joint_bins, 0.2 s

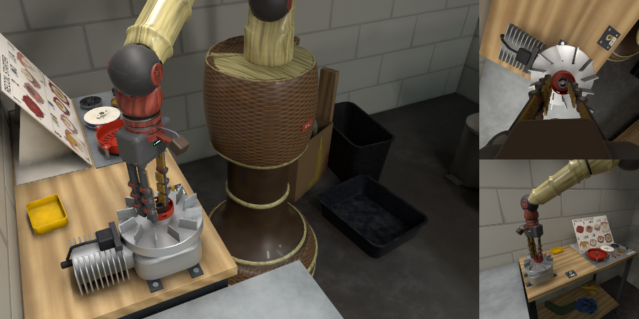R joints 70 44 14 58 0 63 102, 287 -715 149, -1 0 -100, -14 99 1, 35. Torso joints 245. Base. Camera 831 -1110 718, -52 62 -58, 77 64 0

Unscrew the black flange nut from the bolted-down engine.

127 128 128 128 127 129 44 42 128 128 128 128
